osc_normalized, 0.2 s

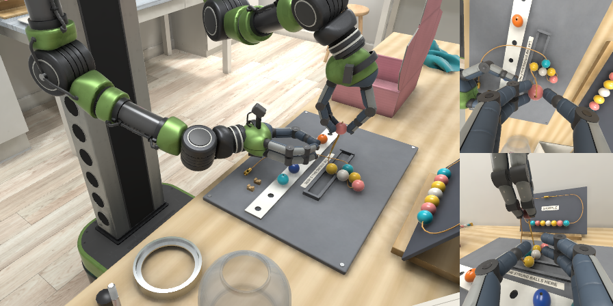R 578 -5 77, 94 35 0, 35 -94 0, 15, tips 0 -17 146, 12 15 146, -12 15 147. L 623 25 133, 5 -4 -100, 98 21 4, 16, tips 0 18 145, 12 -15 147, -12 -16 147. Base. Camera 824 -615 523, -49 65 -59, 80 60 0

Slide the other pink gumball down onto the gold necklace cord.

[-0.009, -0.032, -0.009, 0.000, 0.000, 0.000, 0.76, 0.000, 0.000, 0.000, 0.000, 0.000, 0.000, 0.000, 0.000, 0.000, 0.010, -0.083, -0.010, 0.028, 0.032, -0.001, 0.98, 0.000, 0.000, 0.000, 0.000, 0.000, 0.000, 0.000, 0.000, 0.000, 0.000, 0.000, 0.000]
